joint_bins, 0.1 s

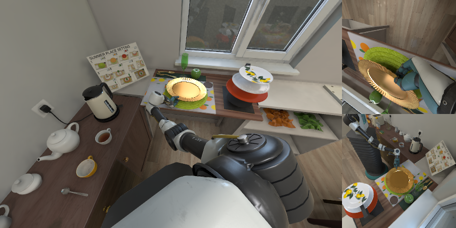R joints 36 2 43 -49 -75 -103, 554 -426 71, 31 -95 -9, -21 2 -98, 0, tips 17 42 123, 22 56 124, 6 55 125, -12 50 121, -28 53 109. Torso joints 451. Base. Camera 56 -44 681, 51 -33 -79, -54 -84 0

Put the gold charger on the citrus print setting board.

131 130 132 146 122 116 1 128 128 128 128 128 128 128 128 128 128 128 128 128 128 128 128 128 128 128
